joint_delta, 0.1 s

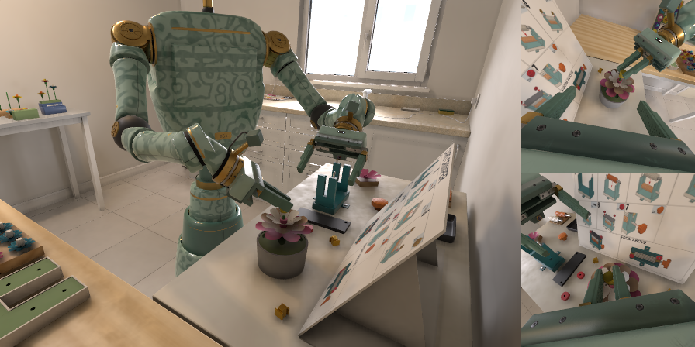R joints 46 11 -26 66 -132 76 -76, 610 -43 1005, 31 77 -55, 93 -38 -1, 17. L joints 41 22 -30 86 -132 73 -56, 584 79 1040, 40 -73 -55, -87 -49 1, 110. Torso joints 422. Base. Camera 1053 -338 1281, -82 44 -38, 46 89 2

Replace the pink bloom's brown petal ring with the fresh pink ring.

R475525521555488532504483 L499500499501499499501500 B500500500
